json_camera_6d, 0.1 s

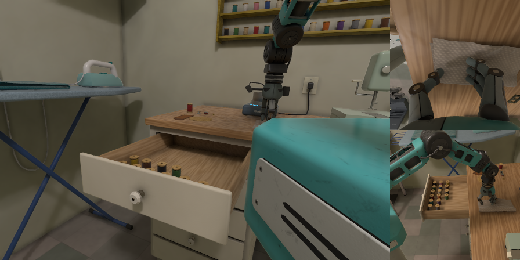R 267 -41 719, -3 96 27, 26 -25 93, 40, tips 0 -28 122, 19 26 123, 0 27 123, -19 26 123. Camera 936, 4 -97 -24
{"arm": {"position": [0.267, -0.041, 0.719], "rotation": [-0.965, -0.096, 0.245, 0.261, -0.249, 0.933], "gripper": 0.040, "thumb": [0.000, -0.028, 0.122], "index": [0.019, 0.026, 0.123], "middle": [0.000, 0.027, 0.123], "ring": [-0.019, 0.026, 0.123]}}

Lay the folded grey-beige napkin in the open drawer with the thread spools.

{"arm": {"position": [0.262, -0.038, 0.715], "rotation": [-0.921, -0.125, 0.369, 0.388, -0.233, 0.892], "gripper": 0.040, "thumb": [0.000, -0.027, 0.122], "index": [0.019, 0.026, 0.123], "middle": [0.000, 0.026, 0.123], "ring": [-0.019, 0.026, 0.123]}}
